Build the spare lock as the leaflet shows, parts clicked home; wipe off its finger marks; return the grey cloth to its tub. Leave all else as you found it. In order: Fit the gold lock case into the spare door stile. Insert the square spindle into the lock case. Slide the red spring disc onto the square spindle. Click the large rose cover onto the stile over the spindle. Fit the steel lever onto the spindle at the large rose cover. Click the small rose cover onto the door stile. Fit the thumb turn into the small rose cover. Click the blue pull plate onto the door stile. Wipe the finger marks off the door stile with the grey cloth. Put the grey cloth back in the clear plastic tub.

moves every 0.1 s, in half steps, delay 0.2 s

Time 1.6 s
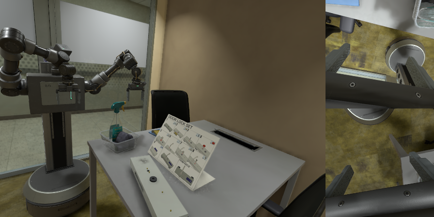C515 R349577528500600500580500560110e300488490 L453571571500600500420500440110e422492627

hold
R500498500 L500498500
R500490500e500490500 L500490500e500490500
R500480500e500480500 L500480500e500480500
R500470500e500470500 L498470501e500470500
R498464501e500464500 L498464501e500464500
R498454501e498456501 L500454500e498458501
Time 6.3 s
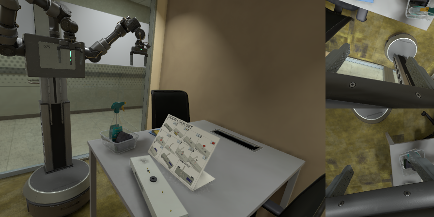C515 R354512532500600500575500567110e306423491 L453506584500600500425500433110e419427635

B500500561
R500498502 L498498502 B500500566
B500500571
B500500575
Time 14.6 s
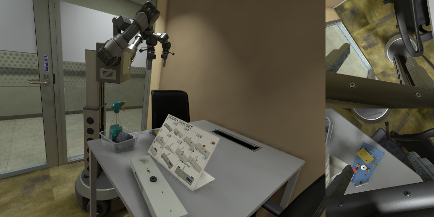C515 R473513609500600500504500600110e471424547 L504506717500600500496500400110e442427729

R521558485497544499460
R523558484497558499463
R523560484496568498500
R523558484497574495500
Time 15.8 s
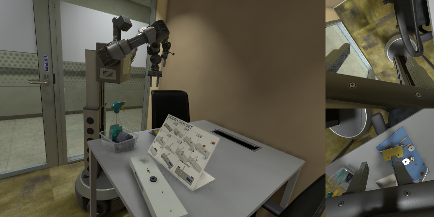C515 R486547601502600493596500528045e489447551 L504506717500600500496500400110e442427729

R521554485499576491500
R521554485498576489500
R521556485498576489500e517546509
R522556487500576488500e516546504
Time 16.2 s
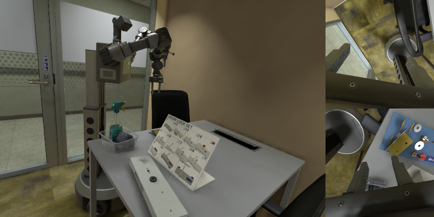C515 R491558598503600491597494475045e495457552 L504506717500600500496500400110e442427729

R523556484500576488500e516548500
R521554485500576488500
R521554485500576488500
R521554485502574487500
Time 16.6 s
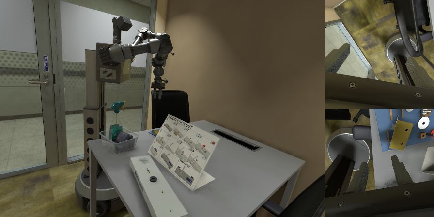C515 R495570595505599488569488429045e498467553 L504506717500600500496500400110e442427729

R521556485502576487500
R521556485502574487500
R521556485501574486500
R521556485501576486500
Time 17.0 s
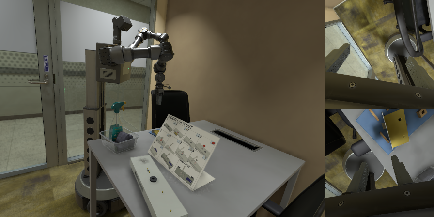C515 R500581592506599485521484404045e501479552 L504506717500600500496500400110e442427729

R521554488501574486500e504548502
R522554487503574485500
R522554487502574483500
R521554485502574483500
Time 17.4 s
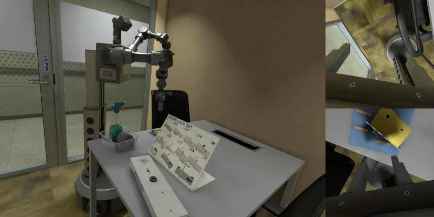C515 R504593589507598482467486407045e502490552 L504506717500600500496500400110e442427729

R521558485502570483500
R523558484503562485500
R523558484502550487500
R521556485502536492500
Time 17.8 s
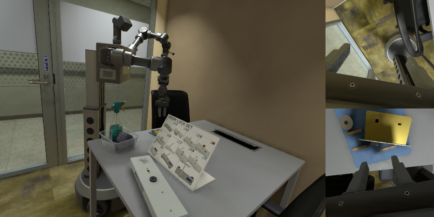C515 R509604587509597479424493436045e502502552 L504506717500600500496500400110e442427729

R517546490501520495500
R514534492501508497500
R507518496
hold
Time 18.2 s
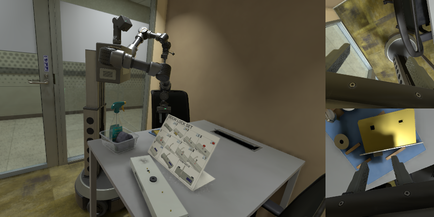C515 R513616584509597478409499459045e501512551 L504506717500600500496500400110e442427728

hold
hold
R500506500505500501482
R501514502511502503500
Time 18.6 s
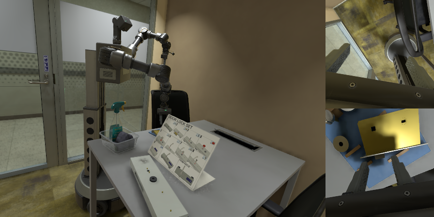C515 R514618583509597478408500460045e501514551 L504506717500600500496500400110e442427728

R499522503517502506500
R501526502522500510500e501512453
R501534502518500508500e498518464
R500536500512500505500e495526484
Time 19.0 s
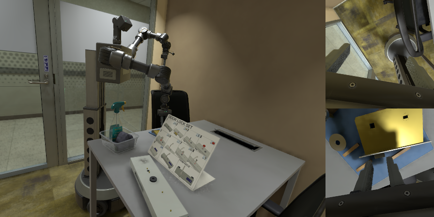C515 R514621584506599487408500461027e501515547 L504506717500600500496500400110e442427728

R499534498e494524494
R502528496
R501524495
R503518494
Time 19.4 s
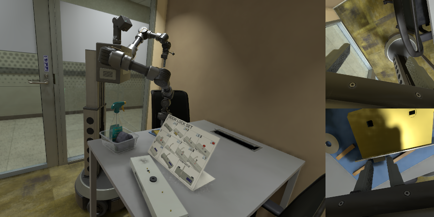C515 R515628583502600494408500461027e500520542 L504506717500600500496500400110e442427729

R502516492
R500516493
R500512496
R500506500
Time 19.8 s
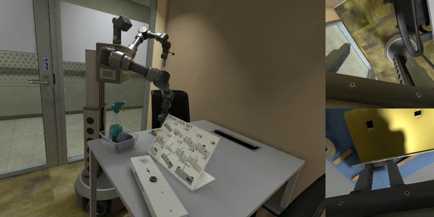C515 R515632582503600494408500461027e499523542 L504506717500600500496500400110e442427729

hold
hold
hold
R500498500500500500473
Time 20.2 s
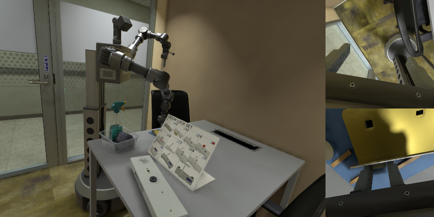C515 R515633582502600494408500461027e499524542 L504506717500600500496500400110e442427728

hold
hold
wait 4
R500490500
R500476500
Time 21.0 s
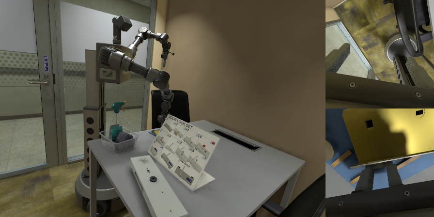C515 R515633582502600494408500461024e499524542 L504506717500600500496500400110e442427728

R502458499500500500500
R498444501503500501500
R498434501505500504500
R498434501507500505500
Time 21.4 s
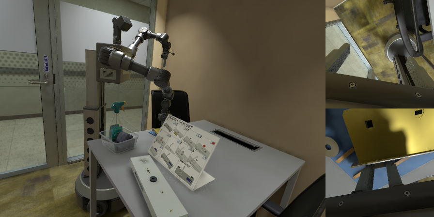C515 R515628582503600495408500461024e500521540 L504506717500600500496500400110e442427728

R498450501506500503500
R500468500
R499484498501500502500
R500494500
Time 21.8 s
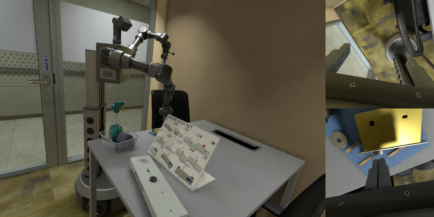C515 R515616583501600499408500461000e502512535 L504506717500600500496500400110e442427729

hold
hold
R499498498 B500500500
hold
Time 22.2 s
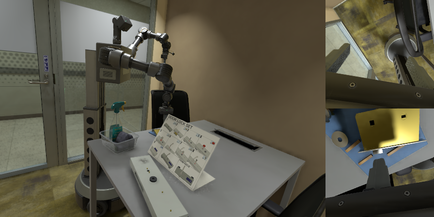C515 R515615583500600500408500461000e502511534 L504506717500600500496500400110e442427728

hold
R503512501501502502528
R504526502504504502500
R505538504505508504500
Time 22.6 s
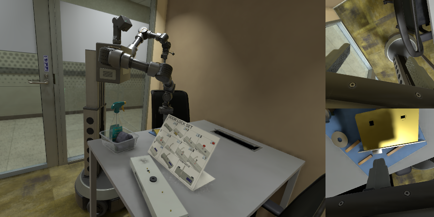C515 R515615582500600500408500461000e502511534 L504506717500600500496500400110e442427728

R505546501505508504500
R504548502
R498546501501502502500
R498536501
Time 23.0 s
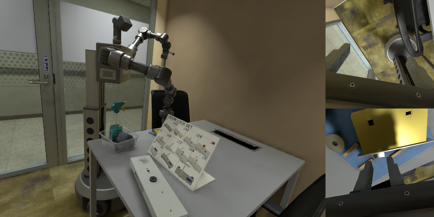C515 R516623583497600503406498465028e501517534 L504506717500600500496500400110e442427728

R498528497
R498522497
R499520498
hold
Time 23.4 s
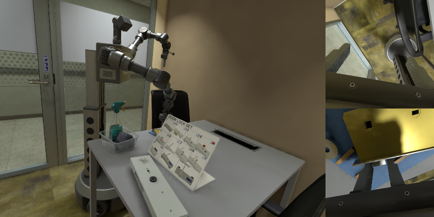C515 R516630583496600503406498466028e499523536 L504506717500600500496500400110e442427728

R500504500
hold
hold
R499500498500500500472
hold
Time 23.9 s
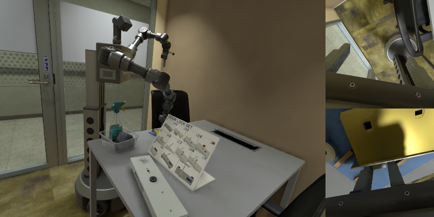C515 R516632583497600503406498466028e499525536 L504506717500600500496500400110e442427728

hold
hold
hold
hold
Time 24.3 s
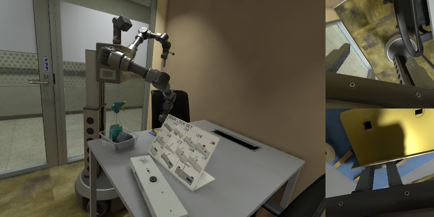C515 R516632583497600503406498466024e499525536 L504506717500600500496500400110e442427729

R500498500
R500494500
R500490500
R500486500
R500488500
hold
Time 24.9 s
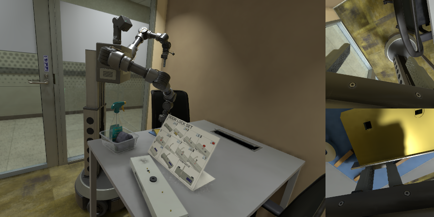C515 R516631583497600503406498466024e499524536 L504506717500600500496500400110e442427728

R500494500
hold
hold
hold
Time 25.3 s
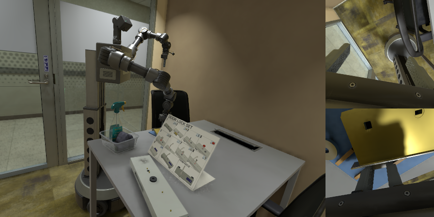C515 R516630583497600503406498466024e499523535 L504506717500600500496500400110e442427728

R499484498
R499468498
R500448500e511460491
R498432497e513448486
R497412483e512434470
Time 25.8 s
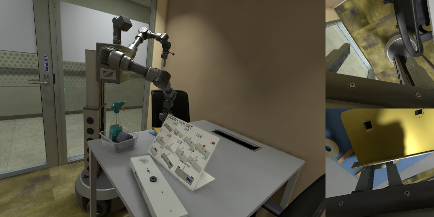C515 R516627583497600503406498466024e500521534 L504506717500600500496500400110e442427728

R494402469498498501500e508428454
R491400452498492501500e504424442
R489400442498488501500e497422435
R488402435498482501500e491422429 Le501500502
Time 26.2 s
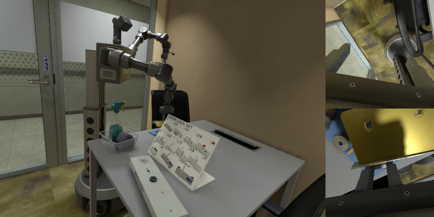C515 R515611580497600503406498465024e502509528 L504506717500600500496500400110e442427728

R488402435500476500500e485418430
R488402435499470498500e479420431
R490400434497468499500e473418434
R488402435498468501500e467422436
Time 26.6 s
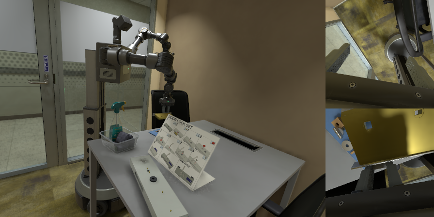C515 R513591567497600503411499454024e500493514 L504506717500600500496500400110e442427729

R488404435500468500500e461426437
R488410428499468498500e454432432
R486418420497466499500e448438431
R483432411498466501500e442454425
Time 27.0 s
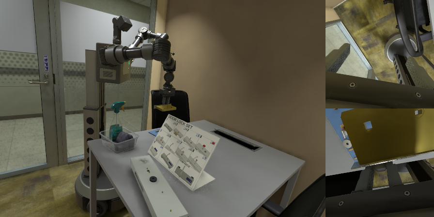C515 R511571554498600503424500435024e493477500 L504506717500600500496500400110e442427729

R482444402500466500500e432452424
R481460391499468498500e425458423
R479474388497468499500e426472428
R480486389497468499500e429496430
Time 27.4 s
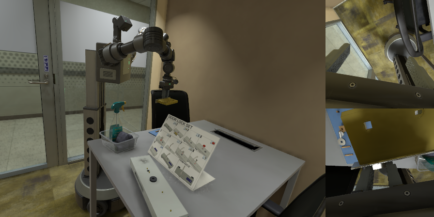C515 R507556536498600502441501419024e481467484 L504506717500600500496500400110e442427729

R483496387497466499500e429510430
R487512387497466499500e433518437
R491526389497466499500e442522448
R497544395497466499500
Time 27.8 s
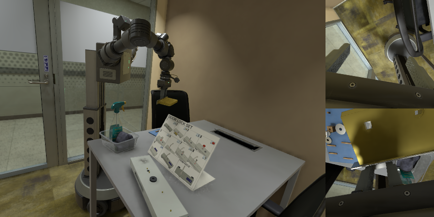C515 R503553513498600502462501407024e466465469 L504506717500600500496500400110e442427729

R503556401498468497500
R507566408498468497500
R508570410496468498500
R509572412496468498500e483552480
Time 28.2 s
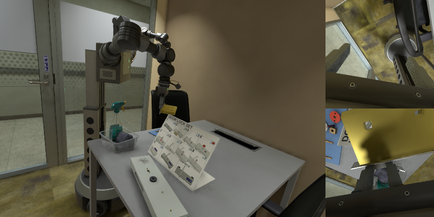C515 R502562491498600502485501401024e456472459 L504506717500600500496500400110e442427729

R509572412498470497500e484560481
R509574412498468497500e490556487
R509574412498468497500e495554491
R510572413498470497500e500552496
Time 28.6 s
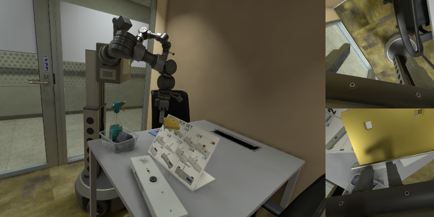C515 R504577473498600501508501400024e452482455 L504506717500600500496500400110e442427729

R509572412498470497500e504552500
R510572413496474498500
R511570415496480498500
R512566421498486497500e531552517
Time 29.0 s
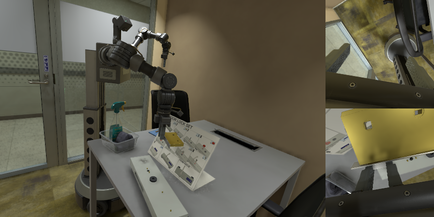C515 R505592454499600501530501405024e452493454 L504506717500600500496500400110e442427729

R509558432498490497500
R507542452
R505526469499498498500
R505510485
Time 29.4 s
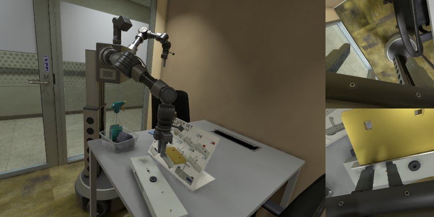C515 R506606438499600500540500408024e458503458 L504506717500600500496500400110e442427729

R502502496
hold
R501498502
R500498500501500497500
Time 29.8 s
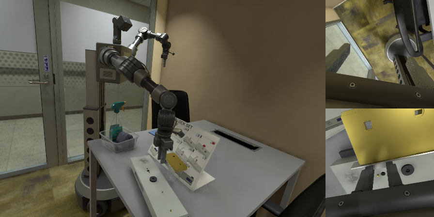C515 R507610433499600500541500409024e461507461 L504506717500600500496500400110e442427729

R491500496
R479500491
R460502484
R445504477
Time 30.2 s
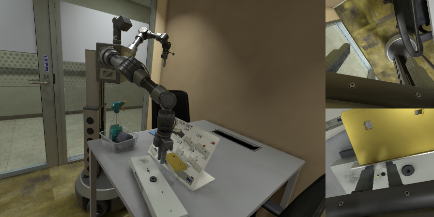C515 R507610433500600500541500409024e460507460 L504506717500600500496500400110e442427729

R426506469501500497500
R413508462500500496500
R402508460
R400510459
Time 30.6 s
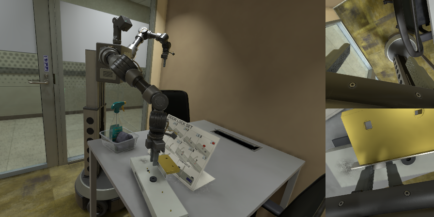C515 R496612429500600500541500409024e451506455 L504506717500600500496500400110e442427729

R400510459501502497500
R404510459
R408508461501500497500
R416510463
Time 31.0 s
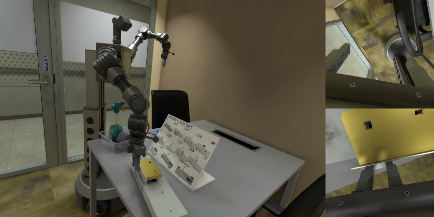C515 R476614420502600500541500409024e435505448 L504506717500600500496500400110e442427729

R435522471
R457536481499500498500
R480546493
R495548499
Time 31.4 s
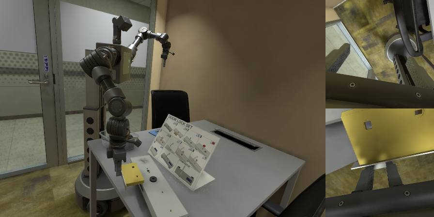C515 R459618413502600501541500409024e424505445 L504506717500600500496500400110e442427729

R505538501
R510524506
R516510507
R514502508
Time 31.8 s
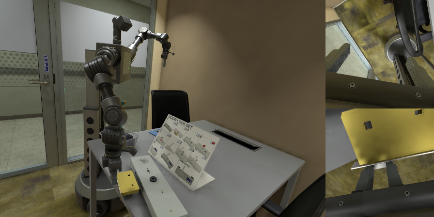C515 R456628412502600501541500409024e428511447 L504506717500600500496500400110e442427729

R512496505
hold
hold
hold
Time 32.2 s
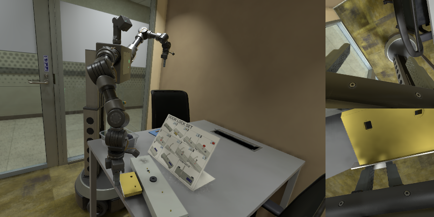C515 R459629413502600500541499409024e430513448 L504506717500600500496500400110e442427729

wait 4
R498496501
hold
hold
hold
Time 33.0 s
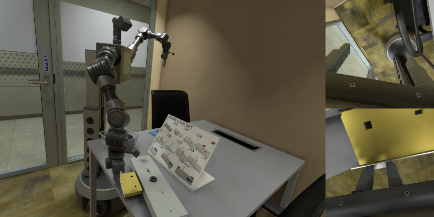C515 R459629413502600500541499409024e430513448 L504506717500600500496500400110e442427729

R506496503
R510496506
R516496507
R514496508
